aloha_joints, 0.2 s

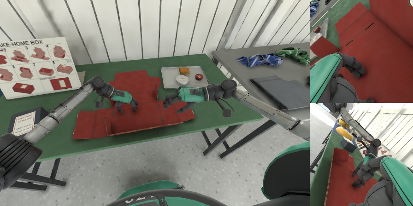R joints 10 62 -22 109 124 -52 -78, 409 -163 137, 13 50 -85, 19 83 52, 58, tips 15 10 125, 24 83 126, 6 83 125, -10 41 66, -21 39 60. L joints 53 21 -54 63 82 -69 -66, 529 45 18, 0 0 -100, 0 100 0, 52, tips 15 -13 124, 24 -80 125, 6 -81 125, -10 -40 66, -22 -39 60. Torso joints 289. Base. Head -11 46. Camera 113 -16 559, 62 -14 -77, -20 -98 2
[0.919, 0.360, -0.946, 1.101, 1.427, -1.198, -1.155, 0.55, 0.015, -0.013, 0.124, 0.024, -0.080, 0.125, 0.006, -0.081, 0.125, -0.010, -0.040, 0.066, -0.022, -0.039, 0.060, 0.182, 1.083, -0.376, 1.894, 2.168, -0.901, -1.356, 0.60, 0.015, 0.010, 0.125, 0.024, 0.083, 0.126, 0.006, 0.083, 0.125, -0.010, 0.041, 0.066, -0.021, 0.039, 0.060, 0.289, 0.000, 0.000, 0.000, -0.199, 0.800]

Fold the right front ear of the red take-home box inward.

[0.938, 0.310, -0.946, 0.988, 1.434, -1.189, -1.219, 0.55, 0.015, -0.012, 0.124, 0.024, -0.081, 0.125, 0.006, -0.081, 0.125, -0.010, -0.040, 0.066, -0.021, -0.039, 0.060, -0.102, 1.078, -0.229, 1.939, 2.353, -0.824, -1.588, 0.60, 0.015, 0.011, 0.124, 0.024, 0.084, 0.126, 0.006, 0.083, 0.125, -0.010, 0.041, 0.066, -0.021, 0.039, 0.060, 0.288, 0.000, 0.000, 0.000, -0.199, 0.800]
